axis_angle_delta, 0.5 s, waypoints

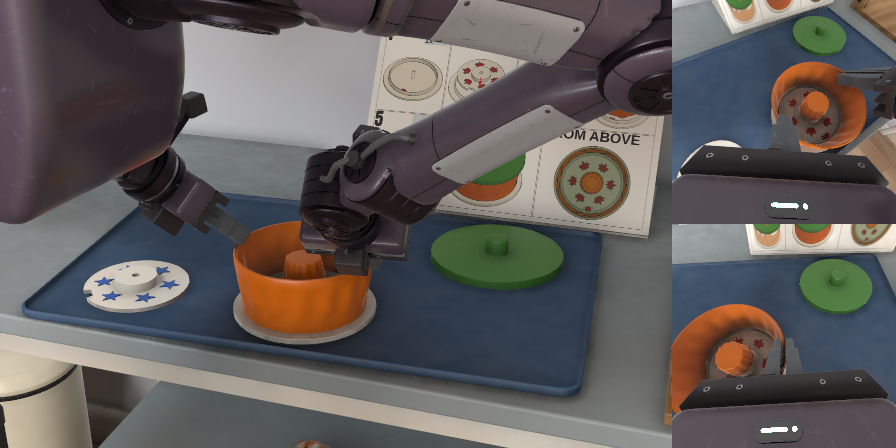R 458 -114 79, 70 19 -69, 27 -96 1, 4. L 411 37 100, 64 -31 -71, -43 -90 0, 0. Base. Camera -477 -595 599, 79 45 -41, 48 -88 -2

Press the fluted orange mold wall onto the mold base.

right position: 0.1 0.1 -0.9; rotation: 0.12 0.99 0.02 0.5; gripper: 0.0
left position: 0.1 0.0 -0.9; rotation: 0.78 0.63 0.00 0.7; gripper: 0.0
base: 0.0 0.0 0.0
